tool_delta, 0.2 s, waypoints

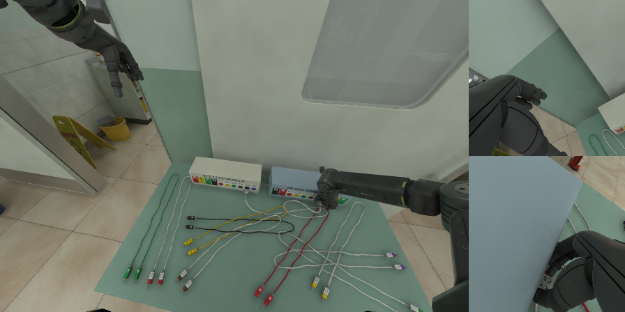R 386 649 353, -26 94 22, 92 31 -24, 20, tips 11 24 104, 19 57 105, 5 58 105, -9 34 50, -18 35 45. L -246 141 378, 0 100 0, -1 0 -100, 81, tips 13 10 103, 18 -89 104, 3 -90 105, -11 -90 102, -24 -88 86. Base. Camera 694, 0 71 70, 100 0 0

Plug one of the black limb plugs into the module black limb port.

R449492448500500501499t501499500i500498500m500497500r500500503l501498504 L501499500 B500500500
